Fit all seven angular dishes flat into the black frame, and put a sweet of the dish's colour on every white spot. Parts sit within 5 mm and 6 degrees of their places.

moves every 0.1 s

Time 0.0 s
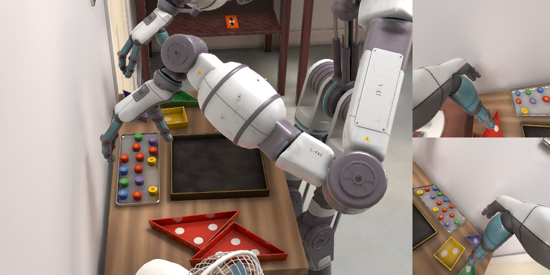C538 R462737639501600500409500459119t521486652i530630654m506630655e536720747 L463724530500600500591500541119t521513652i530370654m506370654e576711479

hold
B498502500
B493506500
B486512500
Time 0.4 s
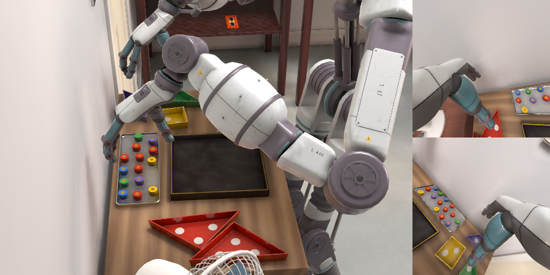C538 R463737639501600500409501459119t521486652i530630654m506630655e537720746 L465724529501600500591500541119t521513652i530370654m506370654e578711479

B478518500
B471523500
B465528500
B461532500
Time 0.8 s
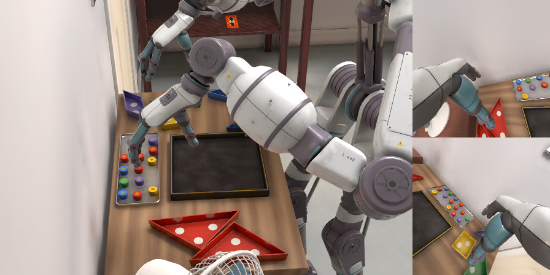C538 R479737634501600500409501459119t521486652i530630654m506630655e551720742 L481724525500600500591500541119t521513652i530370654m506370654e592711475

B458534501
B456536501
B455537500
B456536500
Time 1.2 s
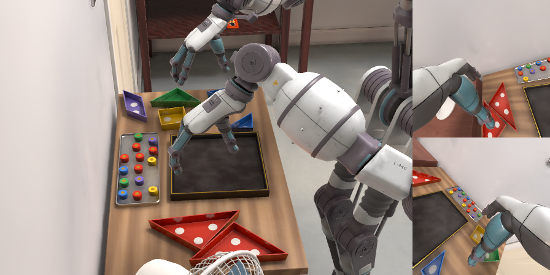C538 R503737628501600500409500459119t521486652i530630654m506630655e574720736 L505724518500600500591500541119t521513652i530370654m506370654e615711468

B458534500
B461532500
B464529500
B469525501
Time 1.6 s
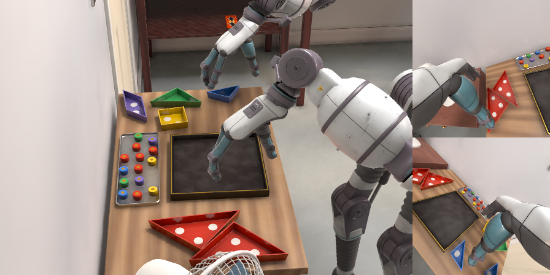C538 R523737622500600500409500459119t521486652i530630654m506630655e595720730 L525724513500600500591500541119t521513652i530370654m506370654e636711463

B476520501
B483514500
B490508500
hold
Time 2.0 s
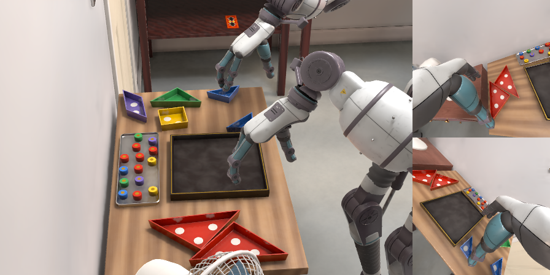C538 R532737619500600500409500459119t521486652i530630654m506630655e605720728 L534724510500600500591500541119t521513652i530370654m506370654e646711460

hold
hold
hold
hold
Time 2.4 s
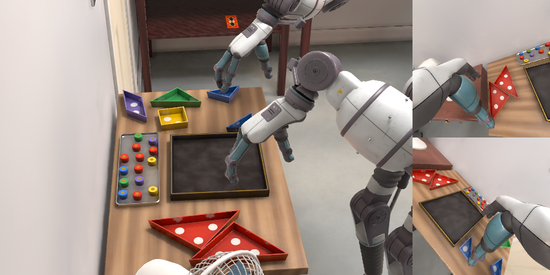C538 R531737620501600500409500459119t521486652i530630654m506630655e604720728 L533724511500600500591500541119t521513652i530370654m506370654e646711460

R500500501t500501500i500499500m500499500 L504500493
R497502504t500504501i500496501m500496500 L506500486
R493505507t500507501i500493501m500492500 L511500475
R491506509500499500500t500509501i500491501m500490500 L515500466
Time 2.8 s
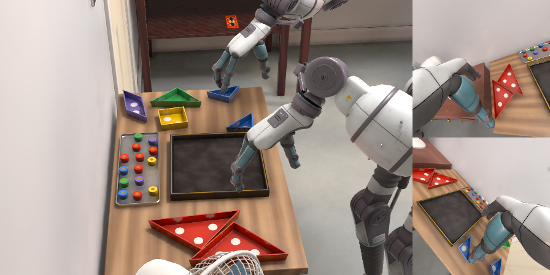C538 R529738622500600500409500459111t522492653i530623655m506624654e605719729 L536724503500600500591500541119t521513652i530370654m506370654e651709457

R489507512500498500500t500510500i500490500m500489500 L520500455
R487508514500498499500t500510500i500490500m500490500 L524500448
R484511517500498499500t500511500i500490500m500490500 L525500445e550472476
R482514519499497500500t500511500i500490500m500490500 L524501446e548469478
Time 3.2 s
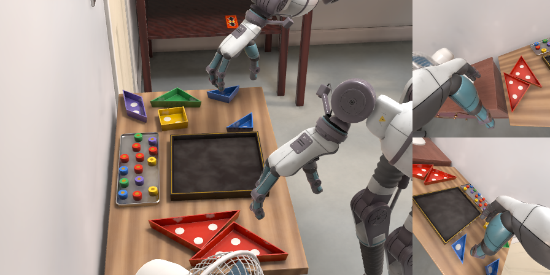C538 R523742628502600500411501455084t522506653i530609655m506610654e607715733 L546724481500600500591500541119t521513652i530370654m506370654e670700448

R480515522499496500500t500511500i500490500m500489500 L521500452
R479515523499495501500t500511500i500490500m500489500 L518500460
R479514523498495502500t500510500i500490500m500489500 L513500471
R480515523498495502500t500509500i500489500m500489500 L508500481
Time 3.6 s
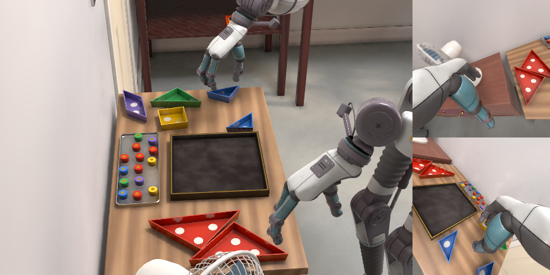C538 R514748637500600497414499449056t522519653i530596655m506596655e609709739 L553724466500600500591500541119t521513652i530370654m506370654e685690442

R479515524498495503500t500509500i500489500m500489500 L504500491
R479515524498494504500t500509500i500489500m500490500
R480515523497494504500t500509500i500490500m500490500
R480514523497494505500t500510500m500489500
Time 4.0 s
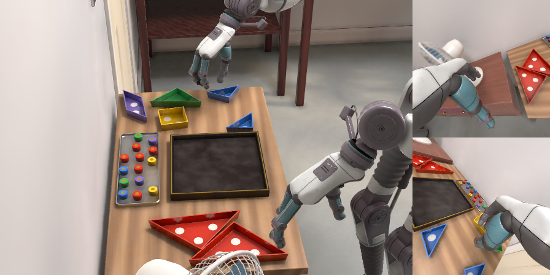C538 R505755647496600493419493442032t522530653i530582655m506582655e612703744 L554724465500600500591500541119t521513652i530370654m506370654e687688442

R480515523497495505500t500510500i500493500m500495500
R480515523497495505500t500504500i500494500m500495500
R480515523496495506500t500504500
R480515523496495506500t500501499i500497499m500499499
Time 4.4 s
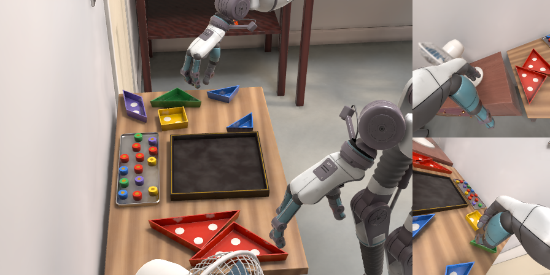C538 R497761656489599488425483436018t522538653i530576655m506576655e612698747 L554724465500600500591500541119t521513652i530370654m506370654e687688442

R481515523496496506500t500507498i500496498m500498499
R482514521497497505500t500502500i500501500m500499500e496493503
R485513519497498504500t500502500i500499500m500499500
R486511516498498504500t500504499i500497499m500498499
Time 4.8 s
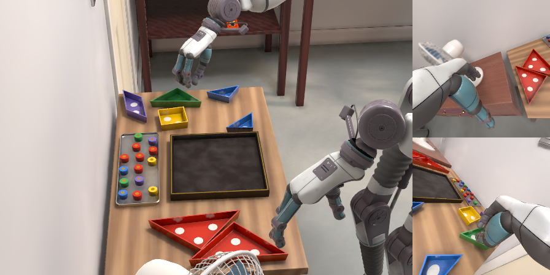C538 R489766665483597482429475434013t522541653i530574654m506575654e610694749 L554724465500600500591500541119t521513652i530370654m506370654e687688442

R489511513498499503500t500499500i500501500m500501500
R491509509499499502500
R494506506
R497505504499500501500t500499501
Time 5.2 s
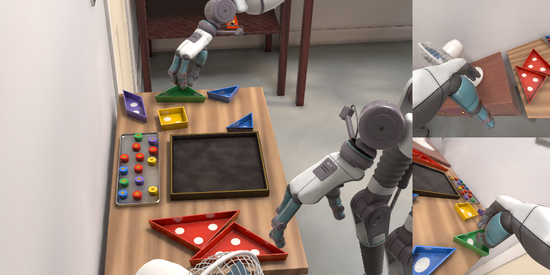C538 R485770668480596481431472434015t522540653i530575654m506576654e609694748 L554724465500600500591500541119t521513652i530370654m506370654e687688442

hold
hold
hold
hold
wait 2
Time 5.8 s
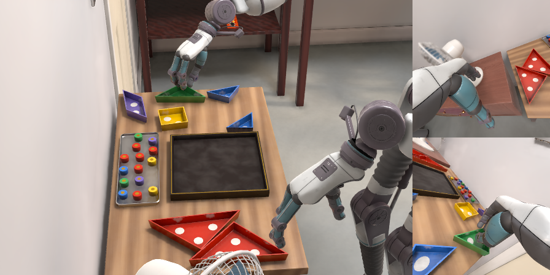C538 R485770669480596480430472434015t521540653i530575654m506576654e609695748 L554724465500600500591500541119t521513652i530370654m506370654e687688442

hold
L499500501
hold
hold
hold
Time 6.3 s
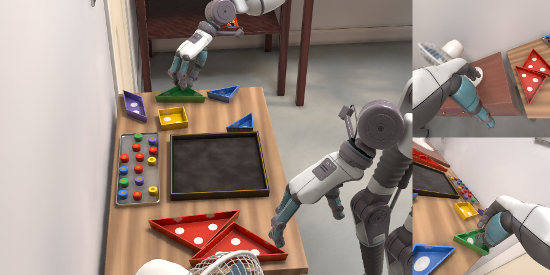C538 R485770669480596480430472434015t521540653i530575654m506576654e609695748 L553724465500600500591500541119t521513652i530370654m506370654e686689442

R498500499502497500500
R497500497503494500500
R496500496505490500500
R496501495507487499500
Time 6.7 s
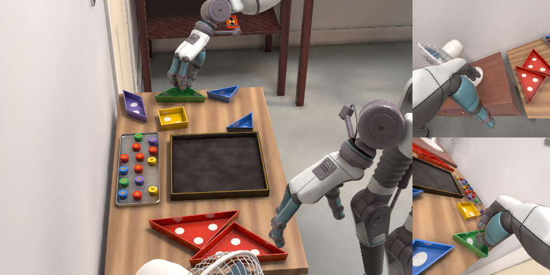C538 R484771668482597483438476425015t521540653i530575654m506576654e606694748 L553724465500600500591500541119t521513652i530370654m506370654e686689442

R495500495508483498500
R495500494509480497500
R495501494510479496500
R495501494511478496500
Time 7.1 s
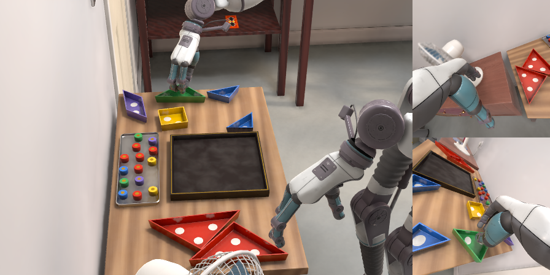C538 R483771666489599493462489408015t522540653i530575654m506576654e593692745 L553724465500600500591500541119t521513652i530370654m506370654e686689442

R495500494511479495500
R495500494510480494500
R495500494509482493500
R495501494508485494500
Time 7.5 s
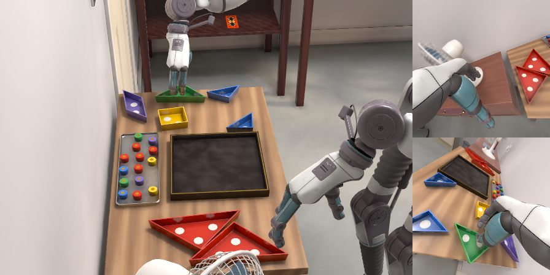C538 R481771664498600505489504401015t522540653i530575654m506576654e580693738 L553724465500600500591500541119t521513652i530370654m506370654e686689442

R496500495506489495500
R497500496504493497500
hold
L501500500
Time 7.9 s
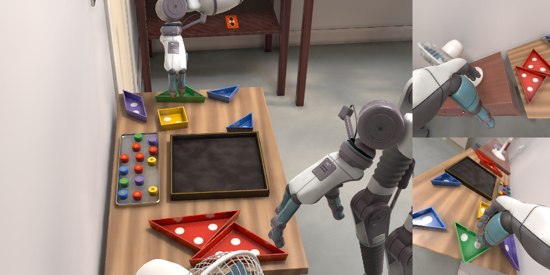C538 R480771663500600510498510400015t522540653i530575654m506576654e574694733 L553724465500600500591500541119t521513652i530370654m506370654e686689442

R501500500500500499500
R500500500
R500501500500500500500
hold
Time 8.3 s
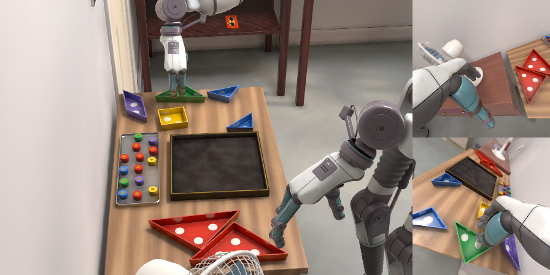C538 R480772663501600509498509400015t522540653i530575654m506576654e573695732 L553724465500600500591500541119t521513652i530370654m506370654e686689442

R500504501
R500507502
R501513501
R500516500500501500500
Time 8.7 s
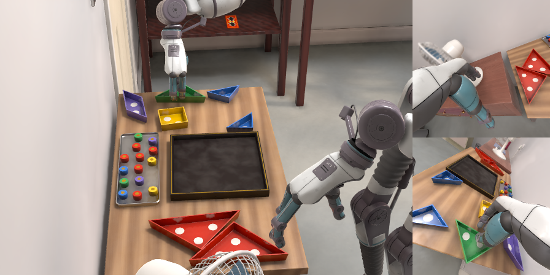C538 R480776663501600509498509400015t522540653i530575654m506576654e574696732 L553724465500600500591500541119t521513652i530370654m506370654e686689442

R500515500
R500511500
hold
hold
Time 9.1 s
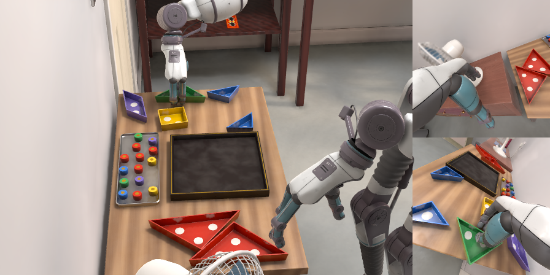C538 R480779663501600509497509400015t522540653i530575654m506576654e574698730 L553724465500600500591500541119t521513652i530370654m506370654e686689442

R500500500
hold
hold
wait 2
R499499500
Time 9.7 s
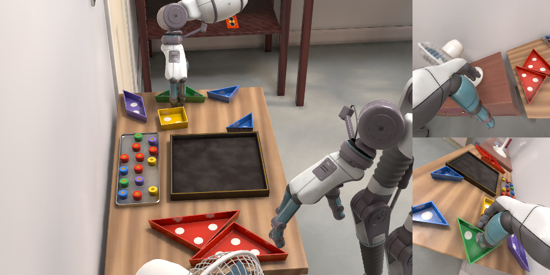C538 R480780663501600509497509400015t522540653i530575654m506576654e574698730 L553724465500600500591500541119t521513652i530370654m506370654e686689442

hold
hold
hold
R500501500t500504500i500498500m500497500
R500502500t500505500i500496500m500496500
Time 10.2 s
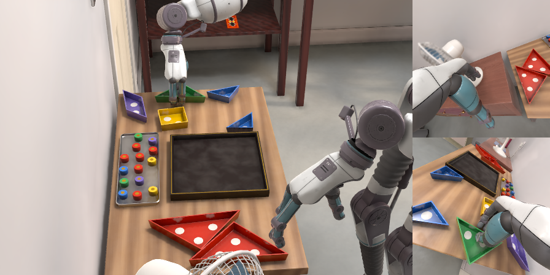C538 R480780663501600509497509400012t522542653i530574654m506574654e574698730 L553724465500600500591500541119t521513652i530370654m506370654e686689442

Rt500505500i500496500m500496500
Rt500505500i500496500m500496500
Rt500505500i500496500m500496500
Rt499500500i500496500m500496500
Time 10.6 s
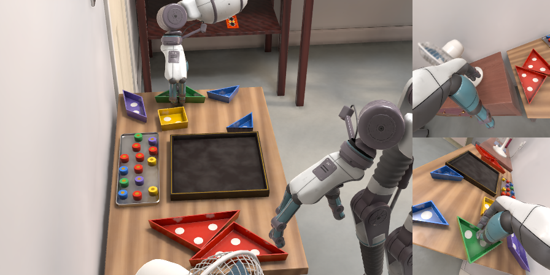C538 R480780663501600509497509400002t522547654i530569655m506569654e574699730 L553724465500600500591500541119t521513652i530370654m506370654e686689442

Ri500495500m500495500
Rt500505498i500498499m500499499
Rt502516495i500494497m500498498
R500499500t503525491i500489495m500496497
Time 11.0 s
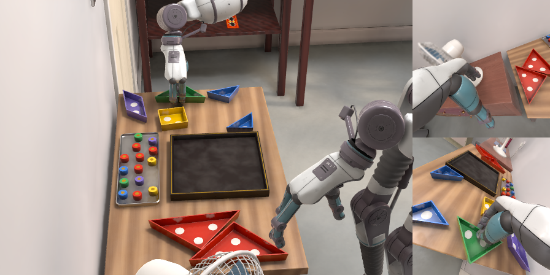C538 R480780663501600509497509400000t522549653i530568654m506568654e574699730 L553724465500600500591500541119t521513652i530370654m506370654e686689442

R500493500t503525490i499486494m500493497
R500486500t502523491
R501477498
R505471494500502500500
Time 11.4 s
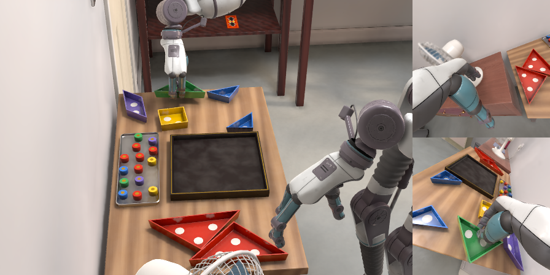C538 R480773662501600509497509400000t521550653i529568654m505568654e574696732 L553724465500600500591500541119t521513652i530370654m506370654e686689442

R513471481500505500500t503522491
R522477467500508500500
R529487455500512500500
R533493449500516500500
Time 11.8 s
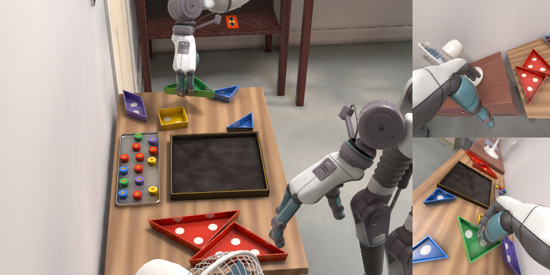C538 R490765648502599510483510402000t521550653i529568654m505568654e577692736 L553724465500600500591500541119t521513652i530370654m506370654e686689442

R535498447500519500500
R534499447499520500500
R535500447499520500500
R535500447499520500500
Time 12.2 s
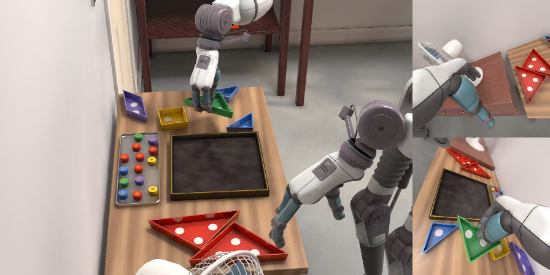C538 R505765625505599509456511411000t521550653i529568654m505568654e580698734 L553724465500600500591500541119t521513652i530370654m506370654e686689442

R535500447499519500500
R534501448500517500500
R530502453500513500500
R526503459500509501500
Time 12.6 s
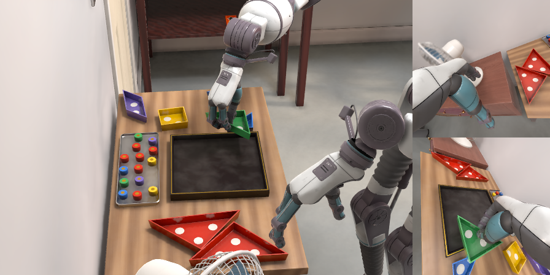C538 R519765605507599508437510423000t521550653i529568654m505568654e584714723 L553724465500600500591500541119t521513652i530370654m506370654e686689442

R519506472500506501500
R512508483500503500500
R505505493
R502502498
